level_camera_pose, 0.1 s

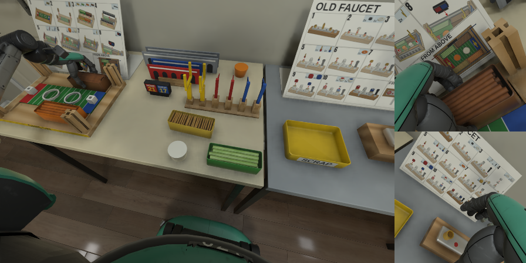R 477 176 162, 0 100 0, 20 0 98, 96, tips 15 -12 123, 21 106 124, 4 106 125, -13 107 122, -28 104 102. L -454 408 538, 1 100 0, -22 0 -98, 53, tips 15 -11 124, 24 -79 125, 6 -79 125, -10 -43 56, -22 -42 51. Base. Head 13 48. Camera 461, -3 83 55, 100 3 0
R619544290500600500520500598096t500500500i500500500m500500500r500500500l500500500 L387602384501600500478500402053t500500500i500500500m500500500r500500500l500500500 B500500500 E500500

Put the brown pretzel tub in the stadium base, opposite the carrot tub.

L387600385501600500478500402057t500503500i500496500m500495500r499500501l501501501
